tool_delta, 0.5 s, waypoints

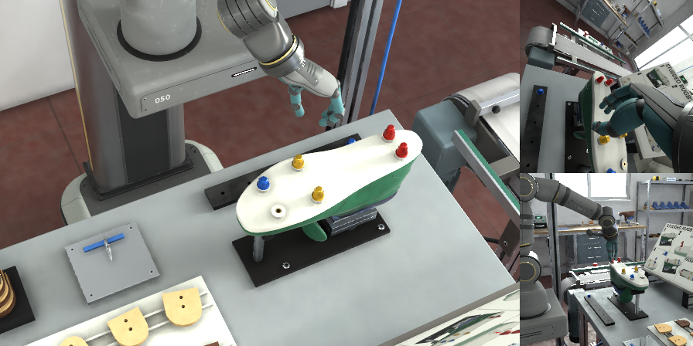R 126 981 814, -1 100 0, 96 1 -28, 25, tips 13 21 105, 20 58 105, 6 58 106. Base. Camera 1223, 4 81 58, 100 -5 0

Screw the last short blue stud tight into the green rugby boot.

R616547506499500478501t500500500i499499500m500501500
